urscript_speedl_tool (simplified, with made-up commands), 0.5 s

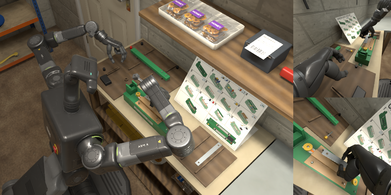R 47 1106 865, -12 98 -13, 68 17 71, 9, tips 18 30 107, 18 62 108, 6 45 62, -10 43 56, -22 42 51. L -163 1053 1131, 16 85 -50, -98 18 -1, 35, tips 15 -22 124, 23 -72 125, 6 -72 125, -10 -40 66, -22 -39 59. Base. Camera 2000, 0 77 63, 100 0 0

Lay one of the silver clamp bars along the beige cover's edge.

right: speedl(in_tool([0.026, 0.015, 0.030, 0.01, 0.01, 0.09]), a=5)
right: rq_move(255)
right: set_thumb([0.000, 0.000, 0.000])
right: set_index([0.000, 0.000, 0.000])
right: set_middle([0.000, 0.000, 0.000])
right: set_ring([0.000, 0.000, 0.000])
right: set_little([0.000, 0.000, 0.000])
left: speedl(in_tool([0.001, 0.000, 0.000, 0.00, 0.00, 0.00]), a=5)
left: rq_move(162)
left: set_thumb([0.000, 0.000, 0.000])
left: set_index([0.000, 0.000, 0.000])
left: set_middle([0.000, 0.000, 0.000])
left: set_ring([0.000, 0.000, 0.000])
left: set_little([0.000, 0.000, 0.000])
set_base([0.000, 0.000, 0.000])
